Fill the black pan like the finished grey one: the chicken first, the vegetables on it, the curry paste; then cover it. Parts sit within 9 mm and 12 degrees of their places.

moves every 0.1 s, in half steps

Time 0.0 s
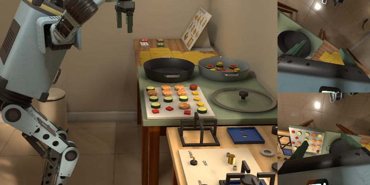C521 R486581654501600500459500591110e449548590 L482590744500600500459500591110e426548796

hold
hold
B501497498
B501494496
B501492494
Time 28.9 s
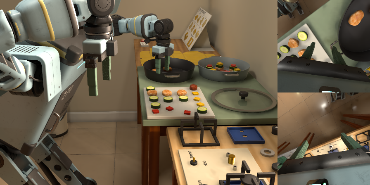C521 R476581472501600499520500598110e408548442 L532636664500600500567500574057e472589713

L509510394e571478465
L510514399
L509528407
L508536420
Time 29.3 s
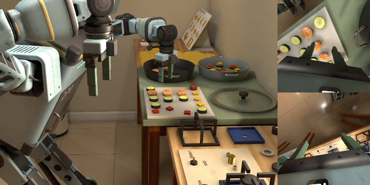C521 R476581472501600499520500598110e407548442 L533640642500600501567500574057e488586705

L506540446
L503536473
L501522492
hold
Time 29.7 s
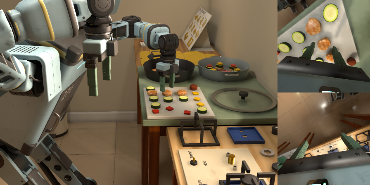C521 R476581472501600499520500598110e407548442 L534647635500600500567500574057e494588700

hold
hold
L500514500
L500526500500500500497
L501528502
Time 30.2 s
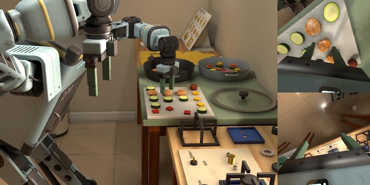C521 R476581472501600500520500598110e407548442 L534649635500600500567500574055e494589700

L500522500500500500497
L500512500
L500504500499500498497
hold
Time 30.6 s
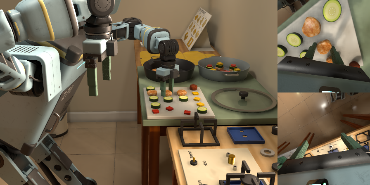C521 R476581472501600500520500598110e407548442 L534653635500600500567500574048e494590700

L500500500500500500497
hold
L500500500500500500497
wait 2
L500500500500500500496
L500500500500500500509
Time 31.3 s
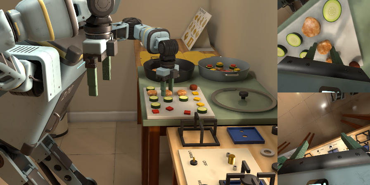C521 R476581472501600500520500598110e407548442 L534653635500600500567500574045e494590701

hold
hold
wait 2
L500480500e498486501
L500458503
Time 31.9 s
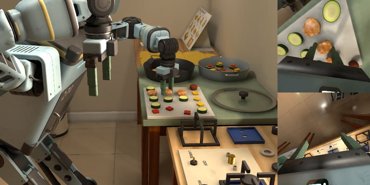C521 R476581472501600499520500598110e407548442 L534650635501600500567500574045e494589701

L503436510
L503428525
L507438554
L513460582501500502500
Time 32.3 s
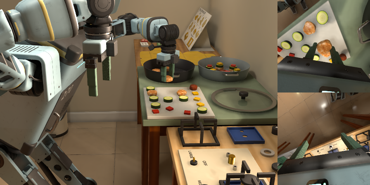C521 R476581472501600500520500598110e407548442 L536637643500600500567500574045e489585704

L517480599
L518494603
L517500604
L517500604
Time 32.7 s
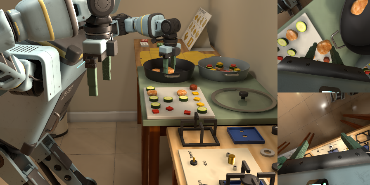C521 R476581472501600500520500598110e407548442 L540635666500600500567500574045e479587710

L517500604
L517502601
L515504595
L514508587
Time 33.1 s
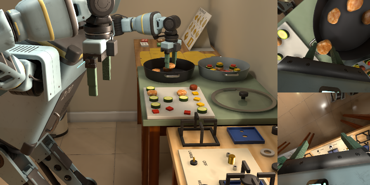C521 R476581472501600500520500598110e407548442 L543636687500600500567500574045e472589714

L512516563
L507520540
L503514518
hold
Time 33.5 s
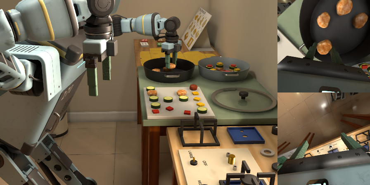C521 R476581472501600500520500598110e407548442 L544639694500600500567500574045e470590714

L500500500
hold
L500502500
L500518500
L499538498
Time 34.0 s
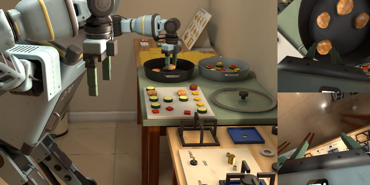C521 R476581472501600500520500598110e407548442 L544641694500600500567500574045e470590714

L500556497
L499564498
L500554500
L500536500
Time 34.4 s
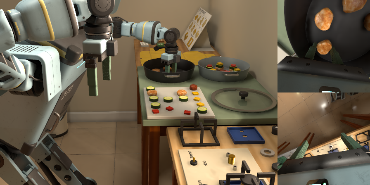C521 R476581472501600500520500598110e407548442 L544653694500600500567500574045e470592714

L500518500
L500506500500500500510
hold
hold
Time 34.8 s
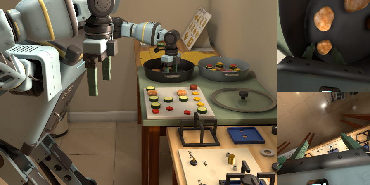C521 R476581472501600500520500598110e407548442 L544655694500600500567500574055e470592714

L500500500
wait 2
L500480500
L500458497500500500506
L502436489
L504424475
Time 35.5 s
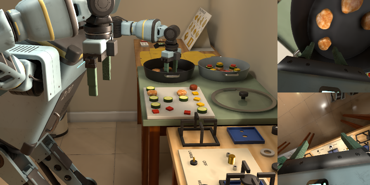C521 R476581472501600500520500598110e407548442 L545647693500600500567500574061e470591714

L507434445
L510454419
L513478402
L514492393e551490475
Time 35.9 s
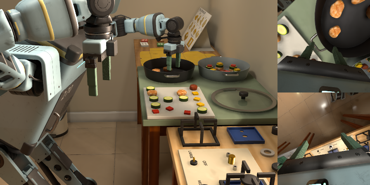C521 R476581472501600499520500598110e407548442 L546636678500600500567500574061e477590711

L513500392e555488470
L514502393e557488466
L512508395
L513510396
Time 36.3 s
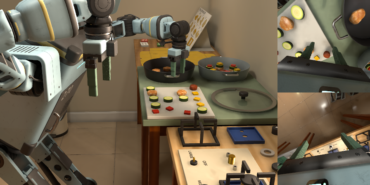C521 R476582472501600500520500598110e408548442 L549637654500600501567500574061e490587704

L512522405
L510534419
L507538445
L504536472
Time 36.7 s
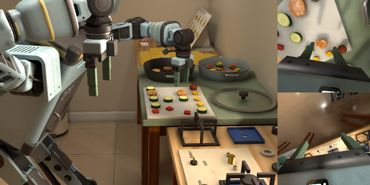C521 R476581472501600499520500598110e407548442 L551643637500600501567500574061e500589695

L500522490
L499508498
hold
hold
hold
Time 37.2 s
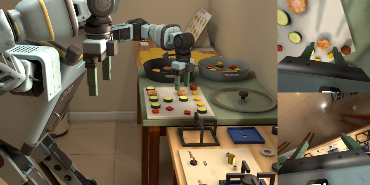C521 R476581472501600500520500598110e407548442 L551646636500600500567500574061e501590694

L502516499
L502530496500500500497
L500534497500500500496
L499528498
